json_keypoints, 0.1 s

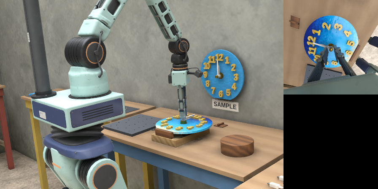R 461 -11 105, 0 0 -100, -81 -59 0, 24. Base. Camera -623 -1126 535, 60 77 -21, 77 -63 -8
{"arm": {"points": [461.0, -10.8, 224.5, 478.8, 1.5, 104.5, 443.6, -24.1, 104.6]}, "base": [0.0, 0.0, 0.000]}

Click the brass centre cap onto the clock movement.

{"arm": {"points": [460.9, -10.8, 231.5, 478.8, 1.5, 111.5, 443.6, -24.1, 111.6]}, "base": [-0.1, 0.0, 0.000]}
